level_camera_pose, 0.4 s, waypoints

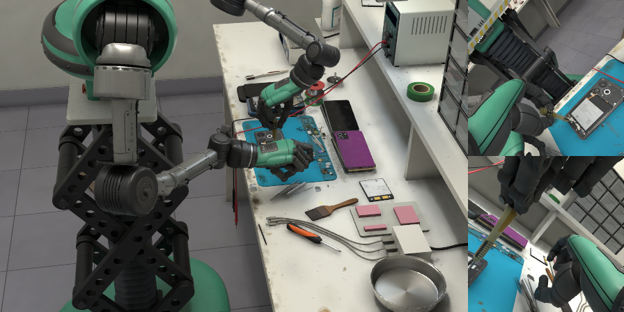R 150 1073 1443, 61 79 8, 78 -62 11, 16, tips 17 25 106, 17 68 107, 6 44 74, -10 41 66, -21 39 60. L 90 997 1535, 1 100 -3, 100 -1 -8, 5, tips 14 -38 124, 24 -57 125, 6 -58 125, -10 -43 56, -22 -42 51. Base. Camera 1888, -1 58 81, 100 1 0
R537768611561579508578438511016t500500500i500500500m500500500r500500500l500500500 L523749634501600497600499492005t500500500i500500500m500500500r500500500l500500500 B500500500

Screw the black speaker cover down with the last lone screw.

Rt500499501m500500499 L522750634501600498587499451000t501490497i499505498m500504498
